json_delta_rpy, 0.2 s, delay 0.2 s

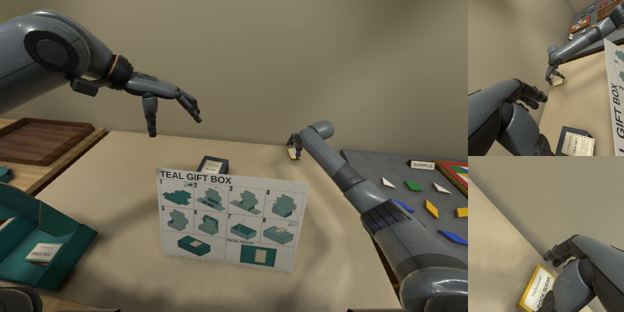R 726 -311 829, 0 -1 -100, 100 8 0, 95, tips 16 -9 123, 29 101 125, 6 103 125, -18 103 121. L 479 153 1150, 5 -7 -100, -50 86 -9, 96, tips 17 13 122, 29 -106 123, 6 -107 124, -18 -107 121. Base. Head 0 45. Camera 132 0 1380, 71 0 -71, 0 -100 0

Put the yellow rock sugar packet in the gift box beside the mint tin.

{"right": {"position": {"x": 3.3, "y": -0.4, "z": -12.8}, "rotation": {"roll": 0.0, "pitch": 0.0, "yaw": -0.2}}}
